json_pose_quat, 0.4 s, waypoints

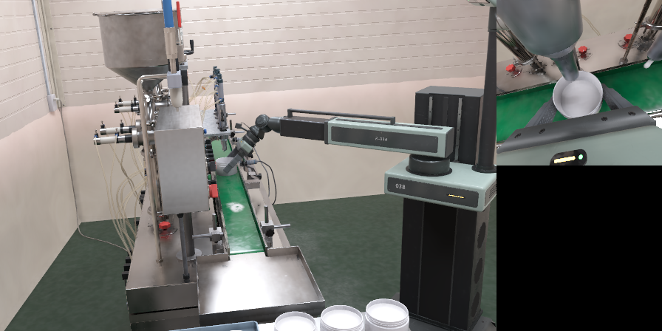R 220 -840 132, 50 -50 -71, -71 -71 0, 91. Camera 1861 621 824, -74 -60 -30, -62 79 -5
{"arm": {"position": [0.220, -0.840, 0.132], "rotation": [0.146, 0.853, -0.355, 0.355], "gripper": 0.091}}

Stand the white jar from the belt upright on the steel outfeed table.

{"arm": {"position": [0.220, -0.840, 0.160], "rotation": [0.148, 0.851, -0.354, 0.359], "gripper": 0.087}}
